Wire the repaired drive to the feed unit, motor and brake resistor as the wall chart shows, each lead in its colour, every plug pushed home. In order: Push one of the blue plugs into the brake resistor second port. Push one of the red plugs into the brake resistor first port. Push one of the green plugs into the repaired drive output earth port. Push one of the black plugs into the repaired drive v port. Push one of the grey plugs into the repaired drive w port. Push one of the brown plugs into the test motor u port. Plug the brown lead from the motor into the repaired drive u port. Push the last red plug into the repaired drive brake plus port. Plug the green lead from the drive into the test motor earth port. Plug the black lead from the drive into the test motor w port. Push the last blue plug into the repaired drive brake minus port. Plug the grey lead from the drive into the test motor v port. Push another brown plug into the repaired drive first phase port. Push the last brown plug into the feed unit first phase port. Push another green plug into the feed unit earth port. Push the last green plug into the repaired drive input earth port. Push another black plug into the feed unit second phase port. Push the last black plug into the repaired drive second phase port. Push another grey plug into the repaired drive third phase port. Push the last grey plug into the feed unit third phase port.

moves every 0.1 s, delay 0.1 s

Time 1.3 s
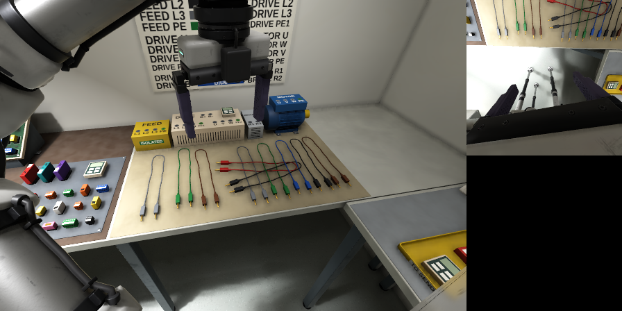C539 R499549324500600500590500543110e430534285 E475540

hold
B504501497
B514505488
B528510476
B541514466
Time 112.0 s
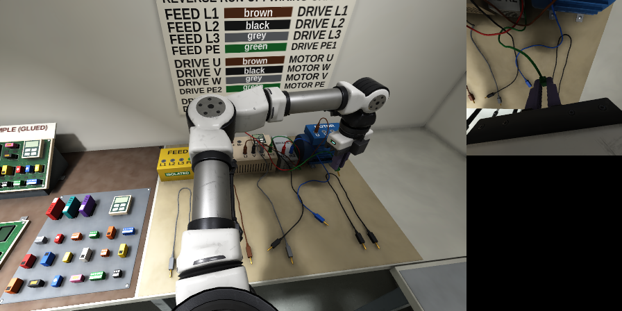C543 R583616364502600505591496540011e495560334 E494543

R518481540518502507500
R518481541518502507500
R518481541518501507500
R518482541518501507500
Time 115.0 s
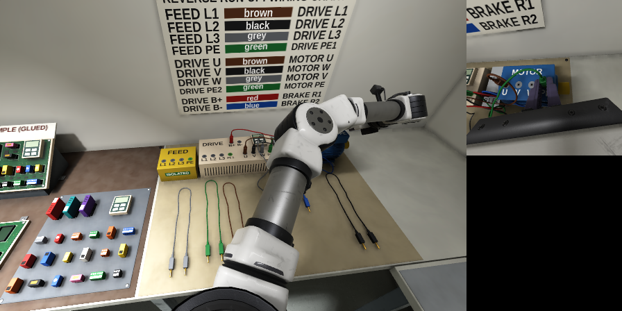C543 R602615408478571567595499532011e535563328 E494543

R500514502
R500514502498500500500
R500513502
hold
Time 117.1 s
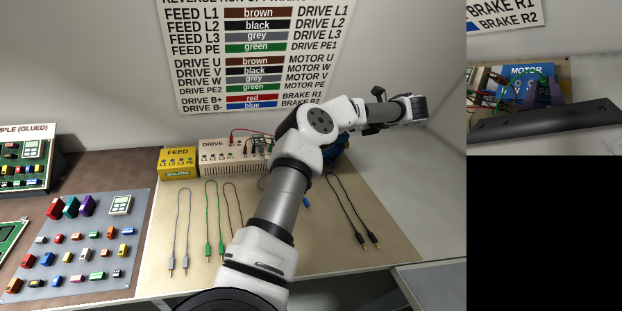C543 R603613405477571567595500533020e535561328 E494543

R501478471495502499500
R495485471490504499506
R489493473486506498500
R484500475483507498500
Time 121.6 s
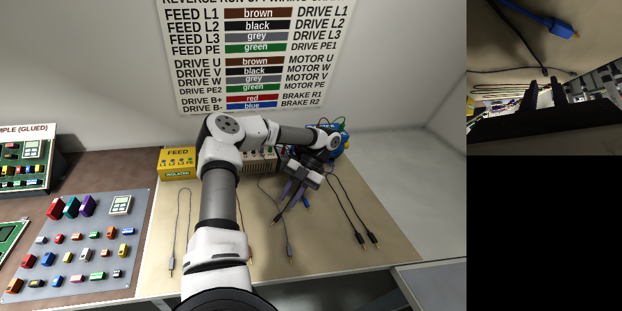C543 R542645342452571449573500432026e492574337 E494543

R486511486
R490511490
R495511494
R497510496
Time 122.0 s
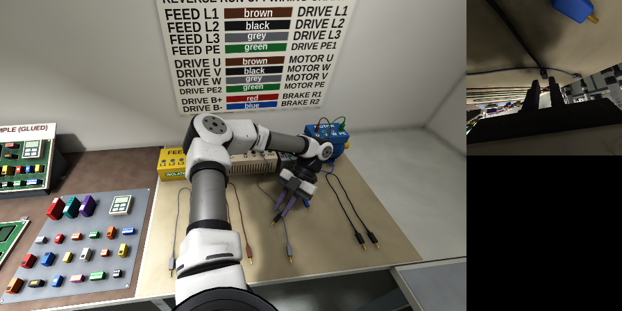C543 R537649337452571449574500432019e487574336 E494543

R498510497
R499507499
hold
hold
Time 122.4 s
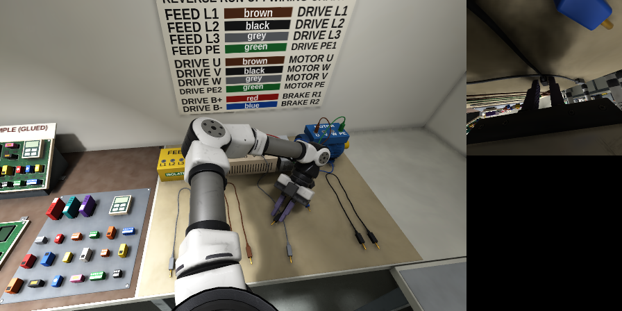C543 R536653336452571448574500432019e487576336 E494543

R500500500501499500481
hold
R500500500500500500500
hold
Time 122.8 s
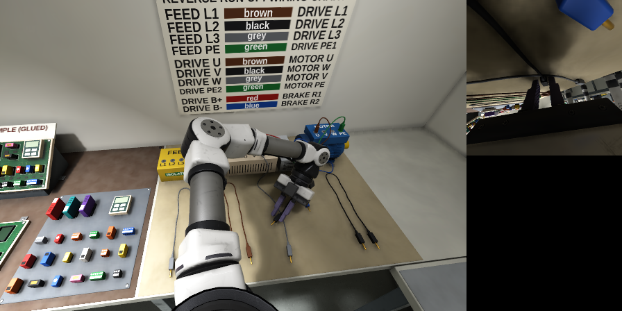C543 R536653336453571448574501433019e487576336 E494543

hold
hold
hold
hold
R506487500504498499500
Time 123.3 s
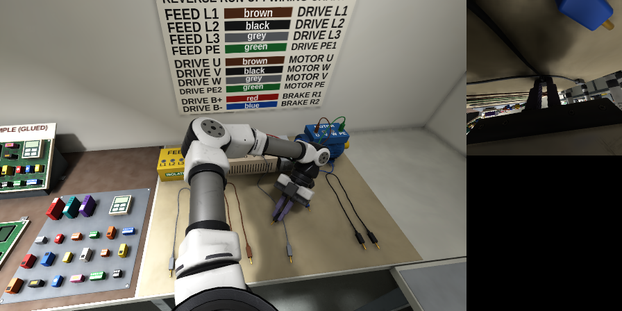C543 R536653336453571448574501433011e487576336 E494543

R514473501508496498500
R523467501512494497500
R529468503515492497500e507470496
R534475505516491496500e511472496
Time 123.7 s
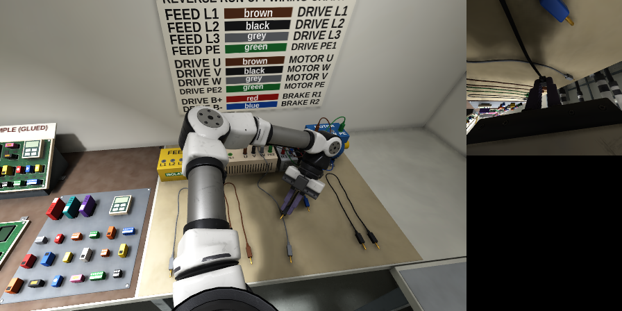C543 R545640337459581458580509440011e488565335 E494543

R538483507515491496500
R540490508515492496500
R541494510516492496500
R541497510516492496500
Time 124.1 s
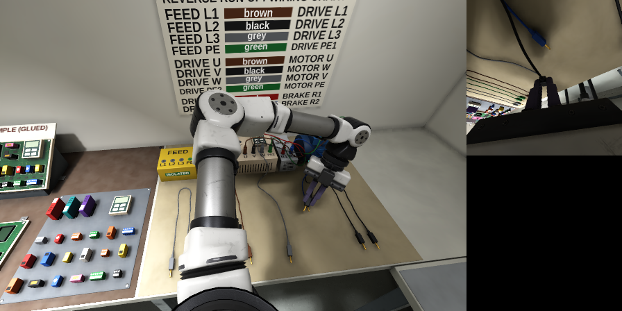C543 R562635340468591473587517454011e496559334 E494543

R541497510516492496500
R539495511516492496500
R536493513516491496500e525486494
R532491514516492496500e521490495
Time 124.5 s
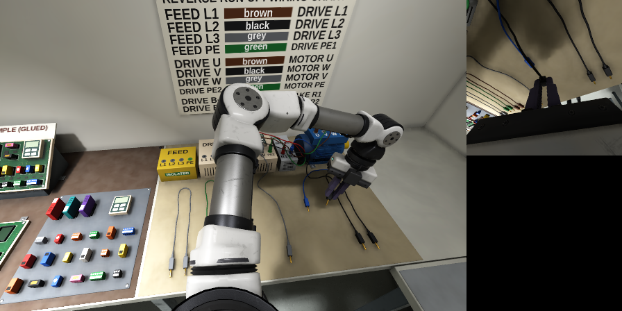C543 R579633345475597492593521470011e508554333 E494543

R529489516516492496500e516499498
R525487518516492496500e514499498
R522485520516492496500e512499498
R519482521516492496500e510499498
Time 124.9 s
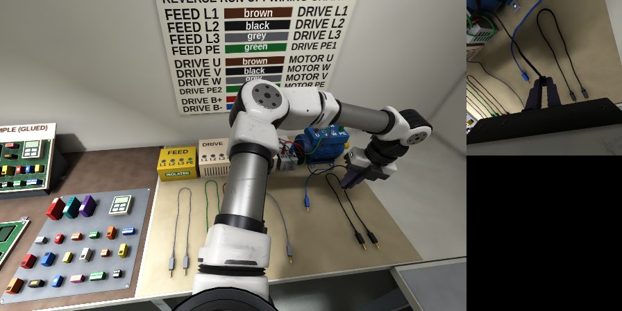C543 R590627353481597513597521487011e514554332 E494543

R516481521516492497500e510497497
R516480522516492497500e510500498
R516480522516492496500e511500498
R514481523516491496500e512496496
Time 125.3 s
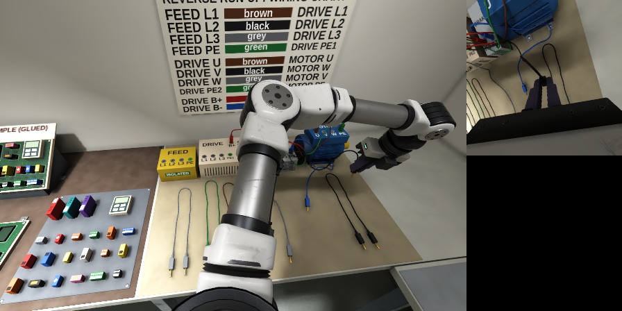C543 R597619363483593533598517504011e519554331 E494543

R513481524517492496500
R511482527517492497500
R509483531516492497500
R503485538516492496500e507508501
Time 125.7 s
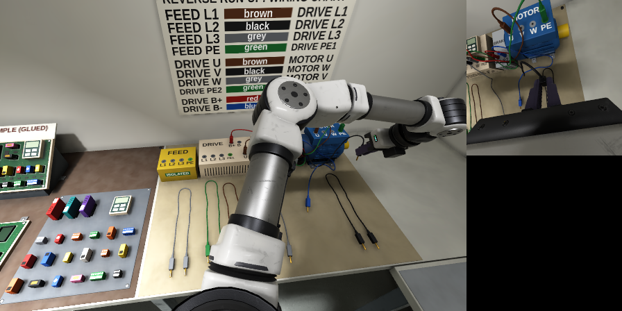C543 R602611374481583552598510519011e525551328 E494543

R496488543515492496500e502513504
R490494546514493497500e499509503
R487497546512495498500
R487502541508496498500
